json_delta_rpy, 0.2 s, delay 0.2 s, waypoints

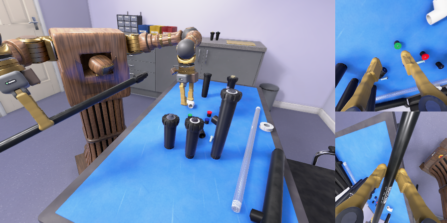R 555 -225 180, 31 29 -91, -93 -9 -35, 20. L 506 274 104, 10 7 -99, -37 93 3, 41. Camera 999 -163 418, -71 49 -50, 54 84 4

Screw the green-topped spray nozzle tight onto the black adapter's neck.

{"right": {"position": {"x": -0.1, "y": -0.2, "z": 0.3}, "rotation": {"roll": -0.3, "pitch": 0.6, "yaw": 0.3}, "grip": 0.00}, "left": {"position": {"x": 6.7, "y": 24.2, "z": -36.3}, "rotation": {"roll": -4.2, "pitch": 4.7, "yaw": 7.7}}}
